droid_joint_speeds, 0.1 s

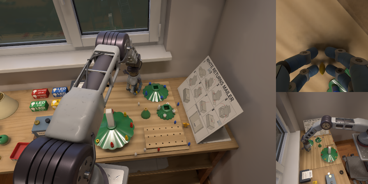R joints 5 79 60 0 41 29, 896 -56 36, 0 0 -100, 84 -55 0, 11, tips 19 -14 146, 18 13 147, -18 14 147, -18 -14 147. Torso joints 546. Base. Camera 68 -199 908, 68 10 -73, 12 -99 -2

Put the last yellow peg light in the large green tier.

[0.01, -0.02, 0.05, 0.00, -0.02, 0.00, 0.99, 0.000, 0.012, 0.000, 0.000, -0.013, 0.000, 0.000, -0.011, 0.000, 0.000, 0.011, 0.000, 0.000, 0.000, 0.000, 0.00]
